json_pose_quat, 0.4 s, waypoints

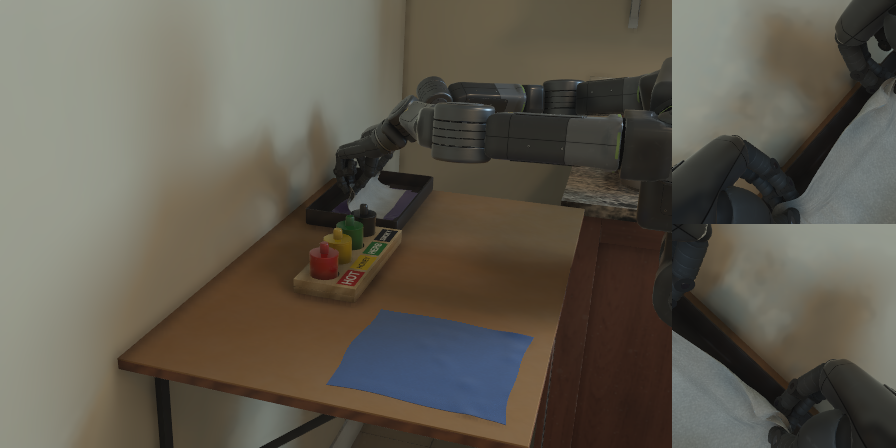R 667 -199 956, 14 1 -99, 97 20 14, 0, tips 18 45 122, 24 58 125, 7 57 125, -10 43 56, -22 42 51. L 649 -29 969, 19 2 -98, -96 20 -19, 0, tips 16 -40 123, 23 -54 125, 6 -53 124, -10 -43 56, -22 -41 51. Base. Camera 23 1507 1531, 37 -86 -36, -92 -40 1
{"right": {"position": [0.667, -0.199, 0.956], "rotation": [0.054, 0.629, 0.774, 0.049], "gripper": 0.000, "thumb": [0.018, 0.045, 0.122], "index": [0.024, 0.058, 0.125], "middle": [0.007, 0.057, 0.125], "ring": [-0.010, 0.043, 0.056], "little": [-0.022, 0.042, 0.051]}, "left": {"position": [0.649, -0.029, 0.969], "rotation": [0.081, -0.630, 0.770, -0.055], "gripper": 0.000, "thumb": [0.016, -0.040, 0.123], "index": [0.023, -0.054, 0.125], "middle": [0.006, -0.053, 0.124], "ring": [-0.010, -0.043, 0.056], "little": [-0.022, -0.041, 0.051]}, "base": [0.000, 0.000, 0.000]}

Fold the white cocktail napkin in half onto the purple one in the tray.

{"right": {"position": [0.655, -0.202, 0.986], "rotation": [0.045, 0.630, 0.774, 0.040], "thumb": [0.018, 0.059, 0.116], "index": [0.022, 0.049, 0.122], "middle": [0.006, 0.048, 0.121], "little": [-0.021, 0.041, 0.051]}, "left": {"position": [0.641, -0.031, 0.990], "rotation": [0.082, -0.630, 0.770, -0.058], "thumb": [0.018, -0.056, 0.116], "index": [0.021, -0.045, 0.121], "middle": [0.005, -0.045, 0.120], "ring": [-0.010, -0.042, 0.056], "little": [-0.021, -0.041, 0.051]}}
